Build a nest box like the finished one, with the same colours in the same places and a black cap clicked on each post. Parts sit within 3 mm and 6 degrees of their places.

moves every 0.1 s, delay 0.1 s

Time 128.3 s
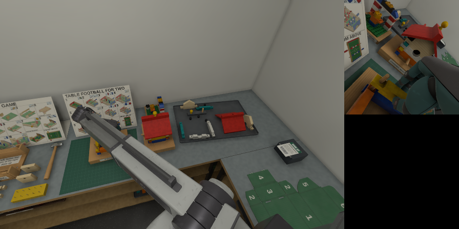C546 R408699400503600498596498527013t514533622i523561623m506561623r492529565l483531557e400645374 E464546

R501510501
hold
hold
R501500501
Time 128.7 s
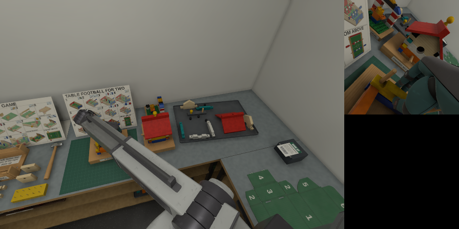C546 R409704400503600498596498527013t514533622i523561623m506561623r492529565l483531557e400649375 E464546

hold
Rt503517494m500490496
R500501501
R500503501
R501504501
R501503501t502512496i500496499m499493497
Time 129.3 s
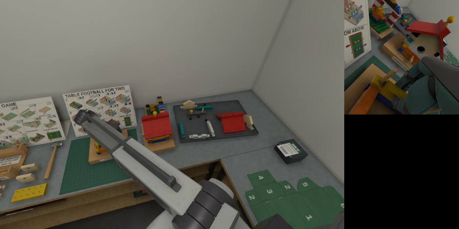C546 R409704401503600498596498527013t514533622i523561623m507561623r492529565l483531557e400650375 E464546

Rt500504499i500499500m500498499r500500499l501500500
Rt500499500i500501500m500501500r500500501l501500500
Rr499500500l500500501
Rt500499500i500501500m500501500r500500499l499500500
Ri500501500m500501500r500500499
Rt500497500i500503500m500503500
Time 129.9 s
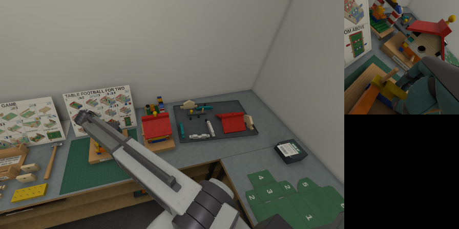C546 R409705401503600498596498527017t514530622i523562623m507563623r492528565l482531556e400650375 E464546

Rt501495499i500506500m500506499r500500503l500500502
Rt501496500i500505500m500505500r500499505l500500508
Rt501498500r500502509l500501510
Rr500502508l500501506
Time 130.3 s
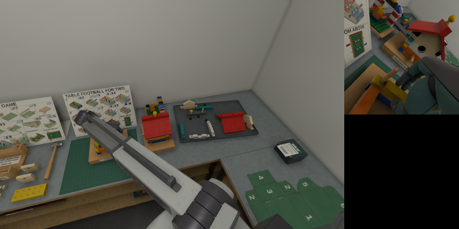C546 R409705401503600498596498527027t515526622i523568623m507568623r492528568l482531561e400650375 E464546

Rt500501500r500501504l501500505
Rr499502504l500501505
Rm499500500r499501503l500501505
Rl500501502
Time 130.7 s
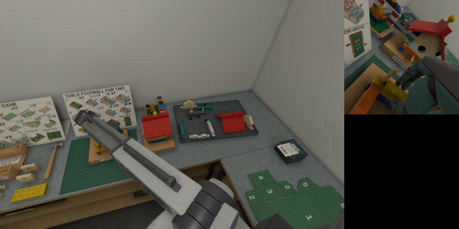C546 R409705401503600498596498527026t515527622i523568623m507568623r492531576l482532568e400650375 E464546

R500499501t500498500i500502500m500501500r500500501l500500502
R500494501t500497500i500503500m500503500
R501487500
R501475500
R501464501
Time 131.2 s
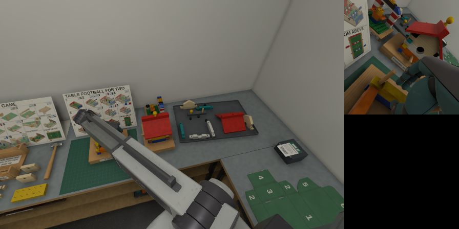C546 R409702400503600498596498527031t515525622i523570623m506571623r491531578l482532570e400648375 E464546

R503460502
R506460505
R516462512501496500500
R527465519502491500500
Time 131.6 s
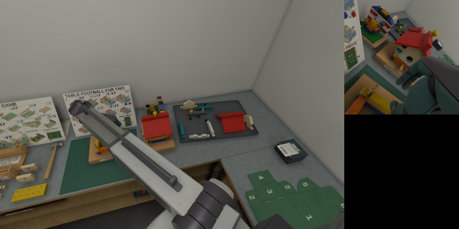C546 R410685401503600498596498527032t515524622i523571623m506571623r491531578l482532570e402633375 E464546

R535469522502488500500
R539474523502487501500
R543479524503487501500
R545483524504487501500
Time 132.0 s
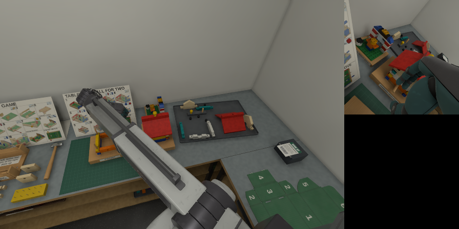C546 R424671410502600501590498543032t515524622i523571623m506571623r491531578l482532570e417621377 E464546

R547486523504487501500
R548490521504487501500
R550494520504487501500
R551497519503486501500
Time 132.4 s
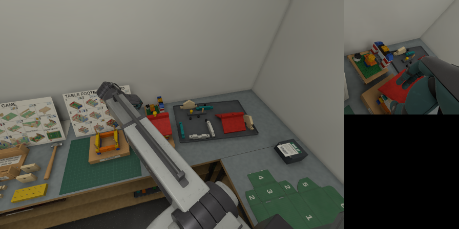C546 R444665420499600506580497560032t515524622i523571623m506571623r491531578l482532570e439616378 E464546

R551501517503486501500
R551504515503486501500
R552507513503486501500
R552510511503486501500
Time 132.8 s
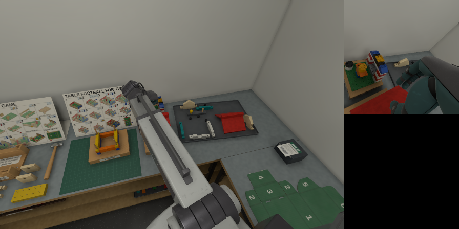C546 R466665428496600509565496576032t515524622i523571623m506571623r491531578l482532570e464617378 E464546

R552514508502486501500
R551517505501485501500
R550519502500485501500
R549521499500486501500
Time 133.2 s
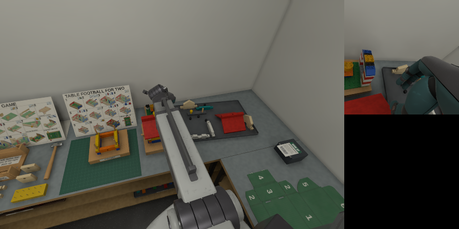C546 R489670431492599510547495588032t515524622i523571623m506571623r491531578l482532570e490622376 E464546

R547524496499486501500
R545527493499486501500
R543529490499486501500
R541530487499486501500
